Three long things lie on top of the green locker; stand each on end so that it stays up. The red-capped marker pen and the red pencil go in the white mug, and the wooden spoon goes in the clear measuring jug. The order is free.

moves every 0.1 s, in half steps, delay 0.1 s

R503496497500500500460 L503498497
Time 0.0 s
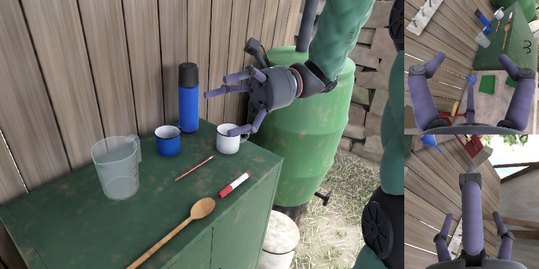C534 R510561361411507456543484411102e558482344 L441557231506516599592538489102e505491163

R503508500501500496460
R500524503502498491460
R498556511506494481500
R495588520509492470460
R493612529513492460470 L503496500
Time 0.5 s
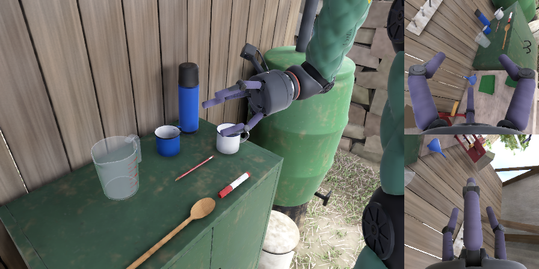C534 R509569363413516454544482412062e557484347 L441557231506516599592537489102e505491163

R494624533514492456500
R494628536514492453500
R496630537514492453500
R496630537517492453500
R496628537517492453500
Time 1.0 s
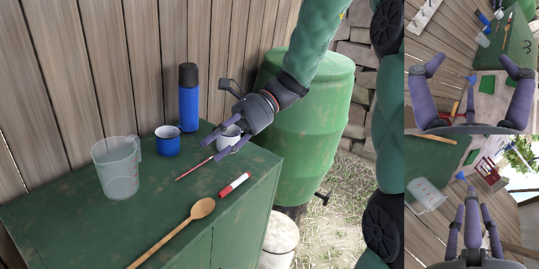C534 R508596370426547451543476413042e554493356 L441557231506516599592537489102e505491163

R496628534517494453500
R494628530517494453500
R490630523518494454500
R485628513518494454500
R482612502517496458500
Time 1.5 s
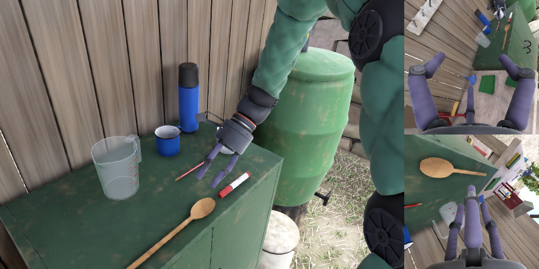C534 R506624377449573454539472412042e547503363 L441557231506516599592537489102e505491163

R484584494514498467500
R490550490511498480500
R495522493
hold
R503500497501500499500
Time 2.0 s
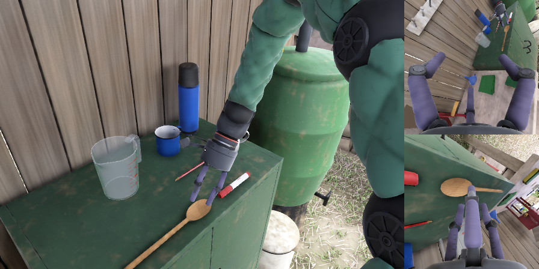C534 R503636376462583459536472411042e541507364 L441557231506516599592537489102e505491163

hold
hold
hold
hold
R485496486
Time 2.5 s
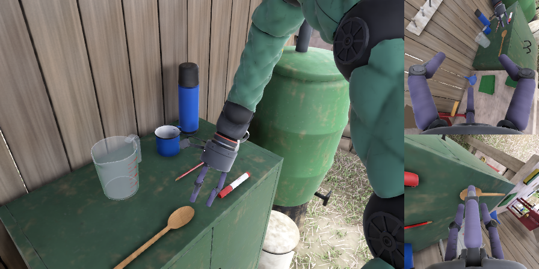C534 R503636376462583459536472411042e541507364 L441557231506516599592537489102e505491163

R466498474
R446502458
R433508449
R430516443
R435526443
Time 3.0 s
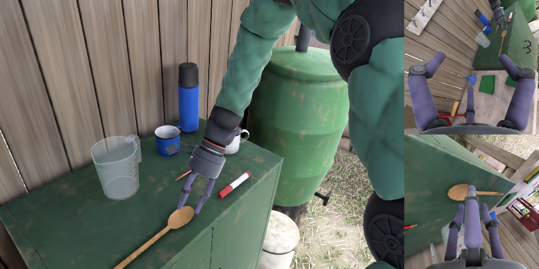C534 R492638368462583459536472411042e535508363 L441557231506516599592537489102e505491163

R446538447
R456544454
R469540466
R481528477
R492518482
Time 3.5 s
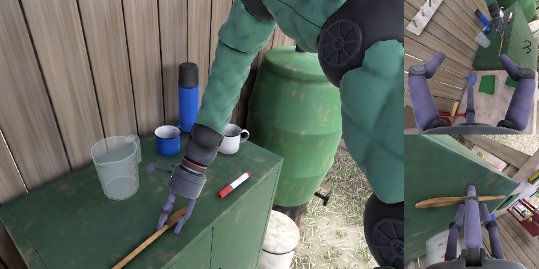C534 R483645361462583460535473410041e529513363 L442557231506516599592537489102e505491163

R499514483
hold
hold
R504506487496498499490
R504504487496498499490
R504504487496498499490
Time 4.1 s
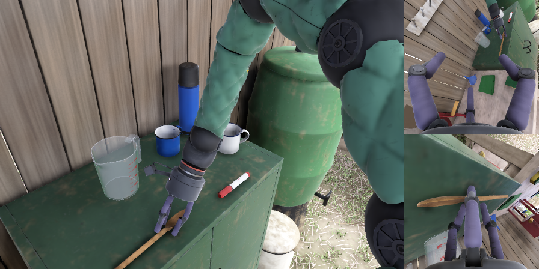C534 R482646360461583460535474410041e528513363 L441557231506516599592537489102e505491163

hold
R501508487497500497490
R501508487497500497490
R501510487496498499490
R502512486496498499490
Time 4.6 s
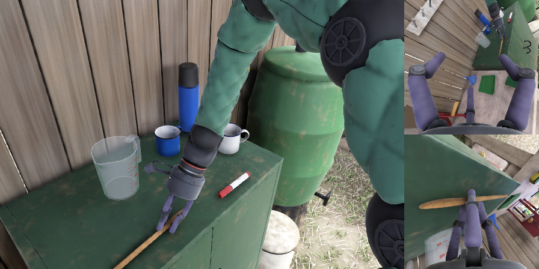C534 R483645360461583461535474410026e529512362 L442557231506516599592537489102e505491163

R502512486496498499490
R502514483494498497490
R502514483494498497491
R504514481494498497491
R506516481496498496492
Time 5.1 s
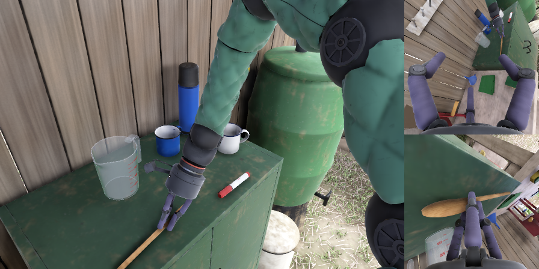C534 R482644361460583461535474410016e529512362 L441557231506516599592537489102e505491163

R506514481496498496492
R506514481496498496492
hold
hold
R506496481497496497500
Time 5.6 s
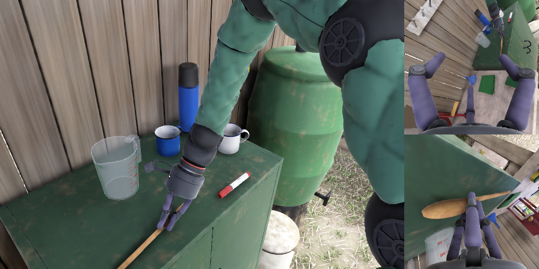C534 R482644361460583461535474410015e529512362 L441557231506516599592537489102e505491163

R505476483500492497500
R502452489509484502500
R496426502519476512500
R495412506525468517500 L504496496
R492410509526464519500
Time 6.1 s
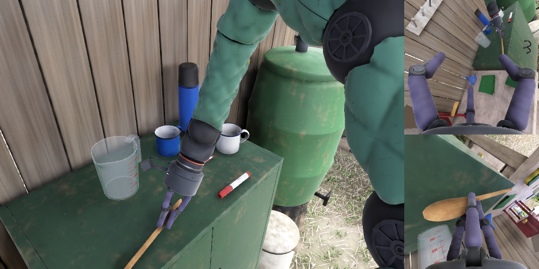C534 R482637359462584462544480412013e530503358 L441557231506516599592537489102e505491163

R486412512526462519500
R482414513528460517500
R478416515528460517500
R477416516528462517500
R474418517528462517500
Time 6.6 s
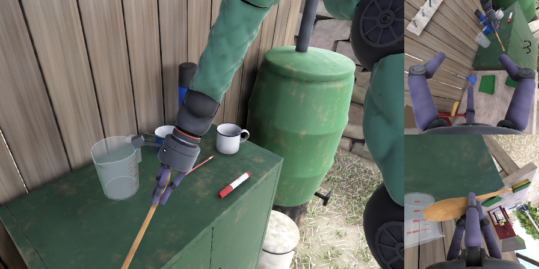C534 R478619362461586468568504427013e534491349 L441557231506516599592537489102e505491163

R471418520529462516500
R470420521529460516500
R467422524530460514500
R466424525530460514500
R461424527529460513500
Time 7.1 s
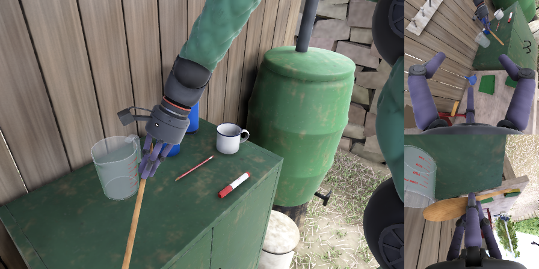C534 R471603367459588475584525452013e537483341 L441557231506516599592537489102e505491163

R460426528529460513500
R459428530530462512500
R459430530530462512500
R456432530532460510500
R455432532530460509500
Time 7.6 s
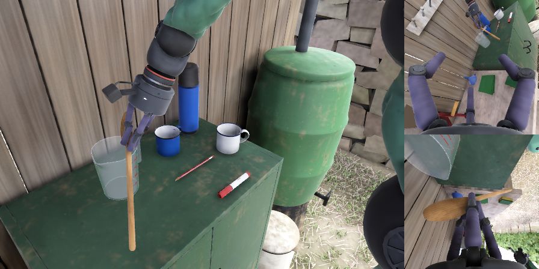C534 R463589374458589482590539484013e538479337 L441557231506516599592537489102e505491163

R452434532530460509500
R450436536530460509500
R448438536530460509500
R448442536530460506500
R446444538530460506500
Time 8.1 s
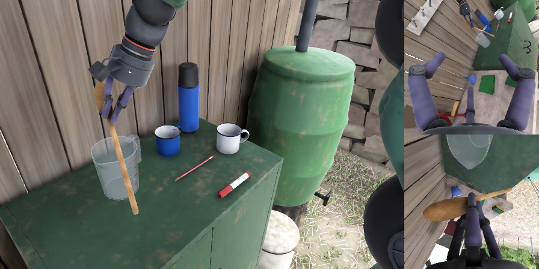C534 R452576381457590489588544520013e535479337 L441557231506516599592537489102e505491163

R445446539531460504500
R444450540531460504500
R442452542531460504500
R439458542531460504500
R438464543533460503500
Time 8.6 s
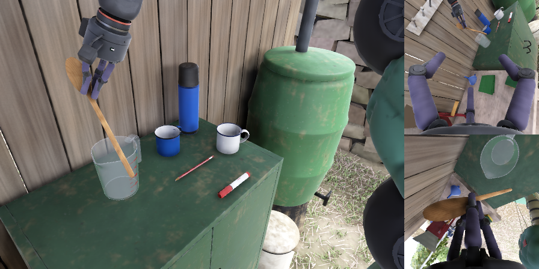C534 R440567390457590497576538553013e529482340 L441557231506516599592537489102e505491163

R438470543531462502500
R446480535526468502500
R460488526518476501500
R479494514
R492494506507494501500
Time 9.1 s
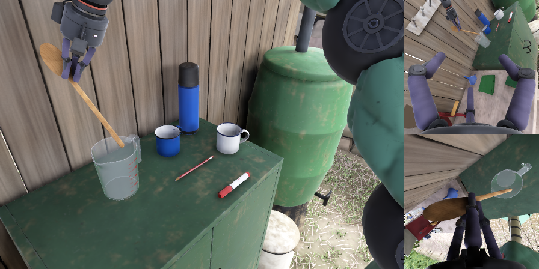C534 R428563398456590503560527575013e521487343 L441557231506516599592537489102e505491163

R500494500
hold
R503496497500500500500
L501498499
hold
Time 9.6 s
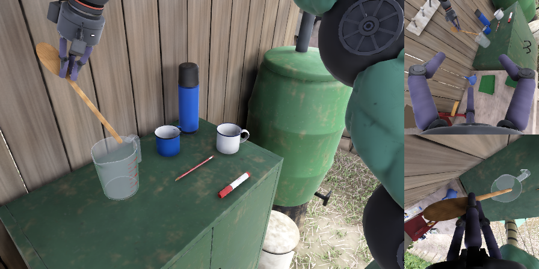C534 R427562398456590504559526577013e521487343 L441557231506516599592537489102e505491163

R499500501499502499500
R490510505497504497500
R489532506496508496500
R493564505494514492500
R501588501494514492500
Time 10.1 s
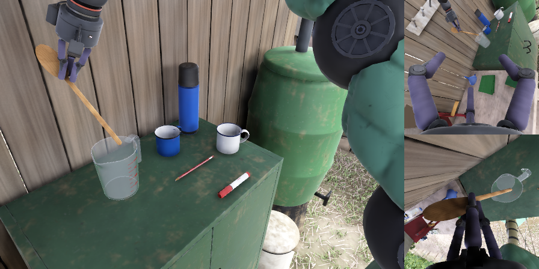C534 R426566399458591503561526575013e518491344 L441557231506516599592537489102e505491163

R508602500495512493500
R513604498
R515606495499504499500
R514598497
R513588495
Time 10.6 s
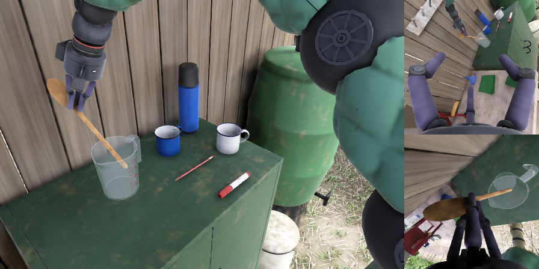C534 R427588400462592503567526570013e514498348 L441557231506516599592537489102e505491163

R510570495
R508550497
R507526498
hold
hold
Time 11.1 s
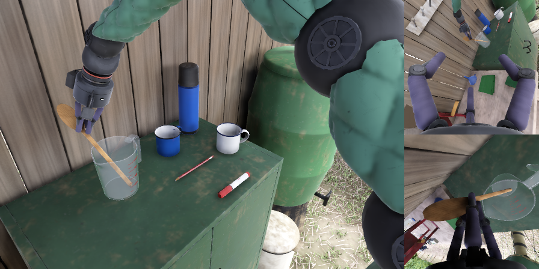C534 R428600400462592503567526569013e512502350 L441557231506516599592537489102e505491163

R503498497
hold
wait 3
R503494497
R504492496
hold
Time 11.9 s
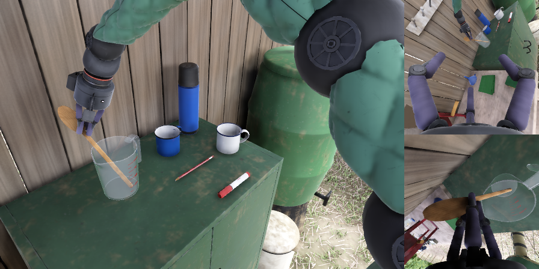C534 R428601400462592503567526569013e512502350 L441557231506516599592537489102e505491163

R506492497
hold
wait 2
R503496497500500500540
R503496497500500500540
R503496497500500500540
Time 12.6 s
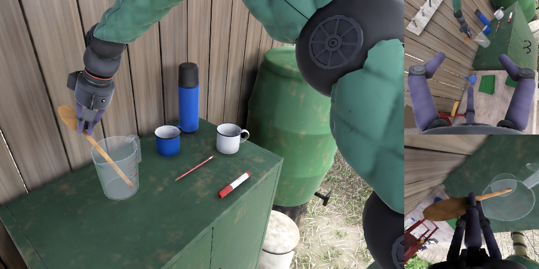C534 R429600399462592503567526569013e513502350 L441557231506516599592537489102e505491163

R501496499500500500540
R501494499500500500540
R501494499501500501535
R503496497
hold
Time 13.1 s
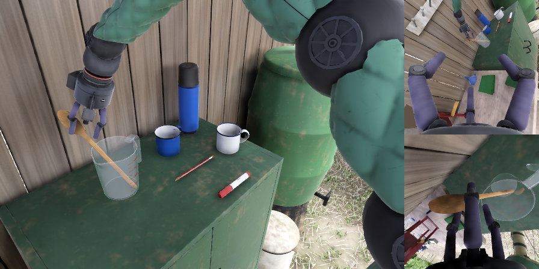C534 R428600399461592503567526569058e513502350 L441557231506516599592537489102e505491163

R503496497500500500500
hold
hold
hold
R515480495500500500488
R531468493501498499500
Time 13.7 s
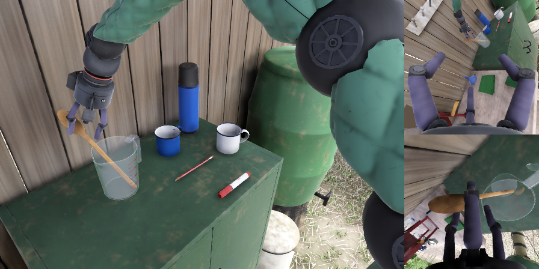C534 R428600399462592503567526569060e513501350 L441557231506516599592537489102e505491163

R560462485507492493500
R585468478514486485500
R602484472519478479500
R606500470523472475500
R606516470524468471500
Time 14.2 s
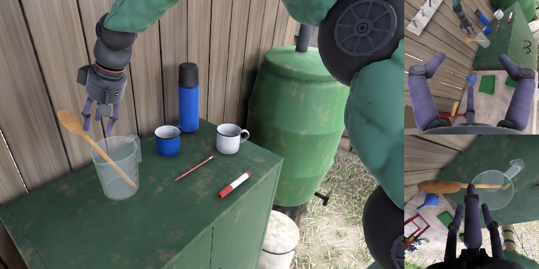C534 R443595396468595508563515577048e522491345 L441557231506516599592537489102e505491163

R605524472524468468500
R604532473521468465500
R602536472521468465500
R601540473518468465500
R601542473517466464500e506492497
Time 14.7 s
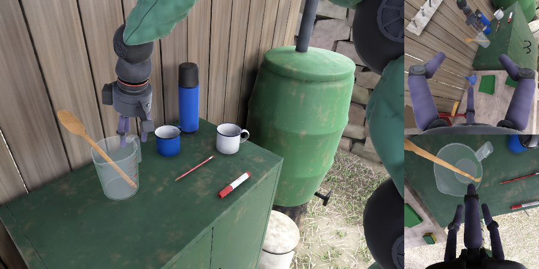C534 R464602391487598518544489589048e528486341 L441557231506516599592537489102e505491163

R598544476516466463500
R597548475514466461500
R594550478514468461500
R594550478511468461500
R594552481510470460500
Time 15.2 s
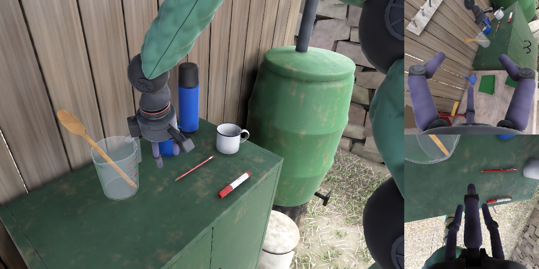C534 R484612386508596528516471595048e528487341 L441557231506516599592537489102e505491163

R593556482507470460500
R593558485507470460500
R590562488505470459500
R585564494503470459500
R578564498503472459500
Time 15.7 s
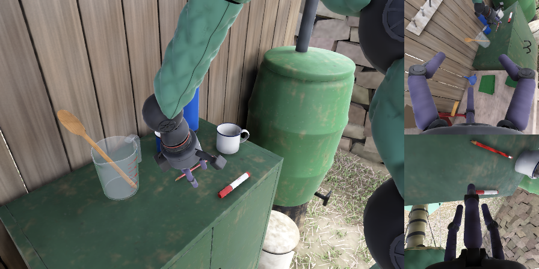C534 R502625383528589536485467593048e524495345 L441557231506516599592537489102e505491163

R562556503501478466500
R544542505502484474500
R526524505501490484500
hold
hold
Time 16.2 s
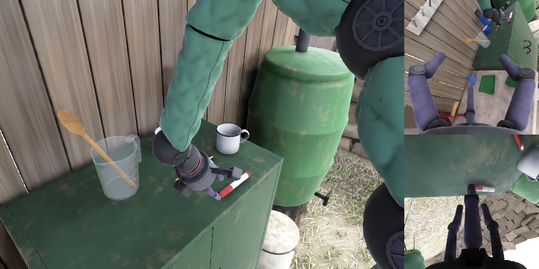C534 R513635384540582541467471590048e519504349 L441557231506516599592537489102e505491163

hold
hold
R510506510
R522516520
R535530533
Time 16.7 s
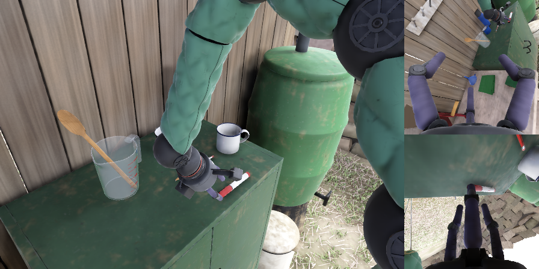C534 R514637385540582541466471590048e520505351 L441557231506516599592537489102e505491163

R543536542500498500500
R543540542
R538538535
R528530523
R519522515
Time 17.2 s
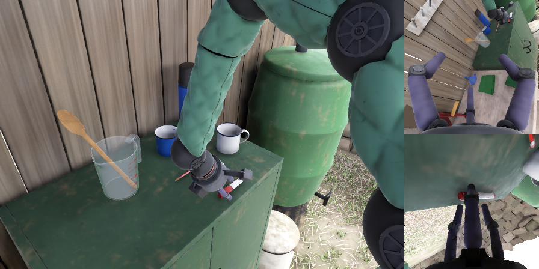C534 R522645393540582541465472590048e522512356 L441557231506516599592537489102e505491163

hold
hold
hold
hold
R506502503500500500490
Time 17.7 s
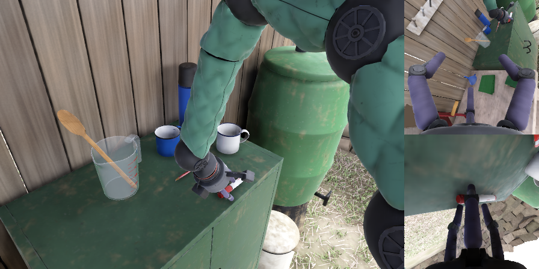C534 R522646394539582541465472589048e523513357 L441557230506516599592537489102e505491163

R506500503500500500490
R506500503501500499490
hold
R506500503
R506500500501502499460
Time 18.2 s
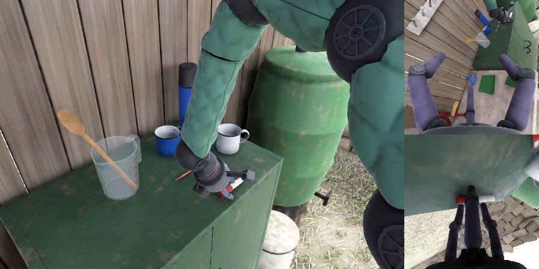C534 R522646394539582542465472589038e523513357 L441557231506516599592537489102e505491163

R503498500500500500462
hold
hold
hold
hold
hold
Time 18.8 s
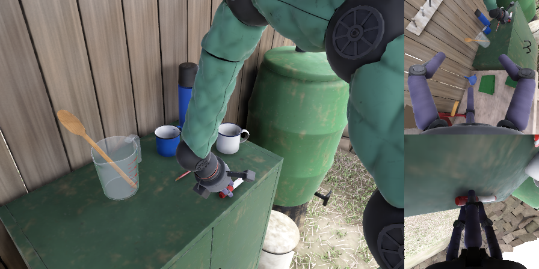C534 R523646395540582541465472589024e523513357 L441557231506516599592537489102e505491163

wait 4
R501498499
R501500499
hold
hold
R501480499
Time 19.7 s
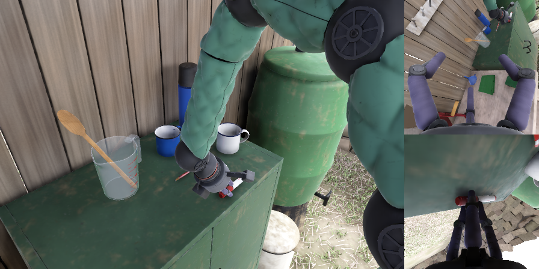C534 R523646394540581542465471589023e523513357 L441557231506516599592537489102e505491163

R501460501499502504500
R502436507493510513500
R502422513488518522500
R502416518483524530500
R500416527483528533500
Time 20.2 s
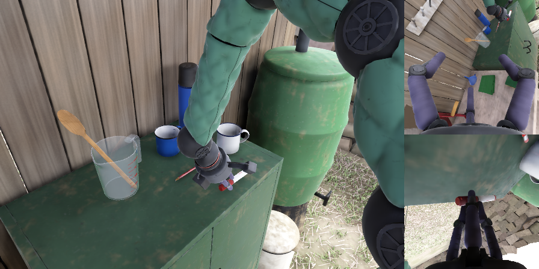C534 R522637396536586536473473592023e529501354 L441557231506516599592537489102e505491163

R497418535484530535500
R497422541486532533500
R496424548490534534500
R496430554492534536500
R497434557496534534500
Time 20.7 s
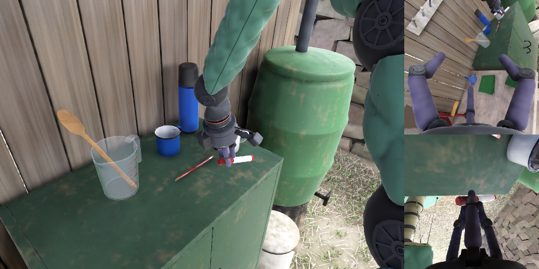C534 R522621404520596520500479598023e539490351 L441557231506516599592537489102e505491163

R498440561499534534500
R497444562503534535500
R498448564506534535500
R497452565507532537500
R498456567510532536500
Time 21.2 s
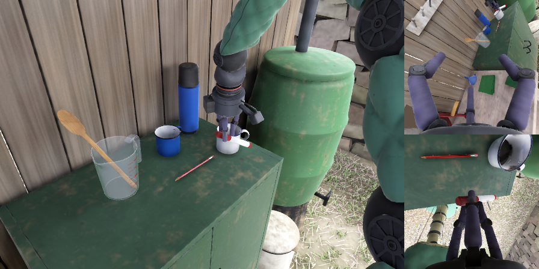C534 R521610417500598518528483594023e544486350 L441557231506516599592537489102e505491163

R498462567511530538500
R498466567514528538500
R498470567516526539500
R498472567517526540500
R500478568517524540500
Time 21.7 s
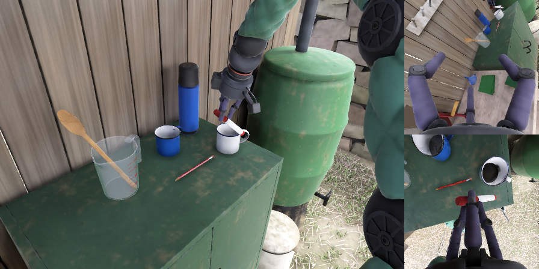C534 R520603431479594528551486585023e548487351 L441557231506516599592537489102e505491163

R500482568516522539500
R499488557513516533500
R500490544511512526500
hold
R502494510
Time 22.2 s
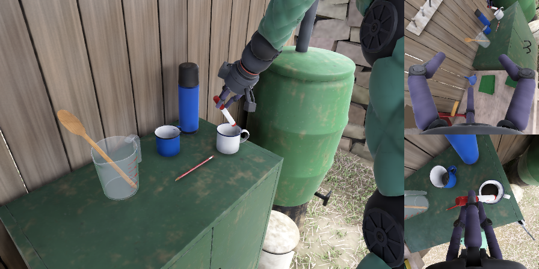C534 R520601443462583540564493576023e551491355 L441557231506516599592537489102e505491163

hold
hold
hold
R503514506
R503534514
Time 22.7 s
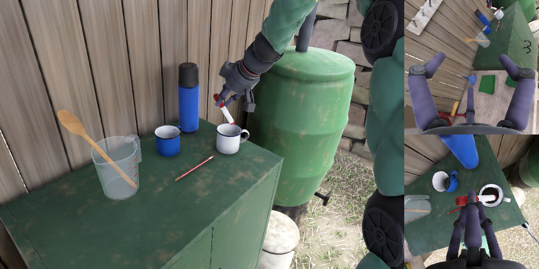C534 R520601445461582541565493576023e551492355 L441557231506516599592537489102e505491163

R508566515
R509588511501502501500
R512596505
R510590501
R510568498
